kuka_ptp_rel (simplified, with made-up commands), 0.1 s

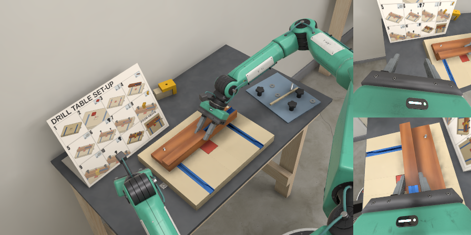R joints 79 55 -96 108 -90 36 -17, 597 -154 901, 28 61 -74, 91 -42 0, 36. L joints 49 36 -34 98 -116 71 -9, 719 184 1019, 53 -52 -67, -71 -70 -2, 70. Torso joints 633. Base. Camera 251 758 2013, 31 -62 -72, -93 -37 -7

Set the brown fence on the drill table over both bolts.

R: PTP_REL {A1 -0.23, A2 -0.07, A3 -0.07, A4 -0.11, A5 -0.16, A6 -0.21, A7 -0.05}
R: GRIP(0.0)
